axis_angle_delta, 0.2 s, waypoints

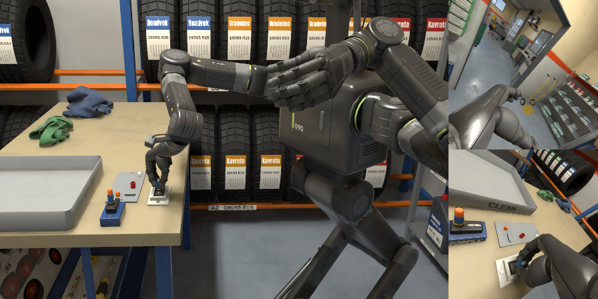R 454 -192 53, 1 1 -100, 27 -96 -1, 6, tips 15 35 124, 23 57 126, 6 55 125, -10 43 56, -22 42 51. L 422 264 436, 77 -56 -29, -58 -81 4, 96, tips 15 12 123, 21 -106 124, 4 -106 125, -13 -107 122, -28 -104 102. Base. Camera 857 812 580, -49 -79 -37, -85 52 1

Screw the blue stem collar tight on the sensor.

right rotation: -0.02 0.01 -1.00 26.5; gripper: 0.0; thumb: 0.1 0.6 -0.2; index: -0.1 -0.5 -0.2; middle: 0.0 -0.2 -0.1; ring: 0.0 0.0 0.0; little: 0.1 -0.2 0.1
left position: 0.1 0.2 0.0
base: 0.1 0.1 0.0
